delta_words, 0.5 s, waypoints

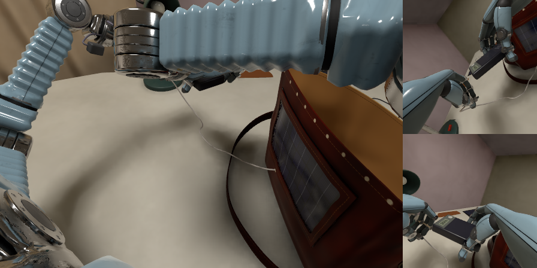R 5 249 446, -20 91 38, 76 -11 65, 75, tips 16 40 128, 24 132 128, 6 130 128, -11 127 123, -27 128 106. L -98 293 543, 8 100 2, -85 8 -52, 8, tips 16 -79 126, 25 -103 127, 7 -103 128, -11 -98 122, -27 -101 106. Camera 495, 0 69 72, 100 0 0

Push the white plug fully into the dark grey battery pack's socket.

R right 0 tipaway 0 close 15t500512501i499487500m500492499r500496500l500500500 L right 26 up 48 away 15 ccw 2 tipright 1 close 8t502486494i499510498m500508497r500499500l500500500
